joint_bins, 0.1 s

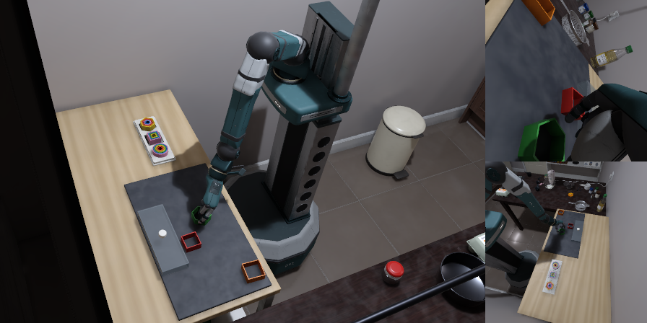R joints -35 53 109 -24 -32, 529 317 853, 31 -17 -94, 51 86 1, 49, tips 15 3 124, 15 90 125, 7 44 74. Torso joints 721. Base. Camera 1026 1269 2287, -37 -57 -73, -89 43 12

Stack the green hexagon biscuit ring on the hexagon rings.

128 131 127 126 128 116 128 129 128 128 126 128 128 128 128 128 128 128 128
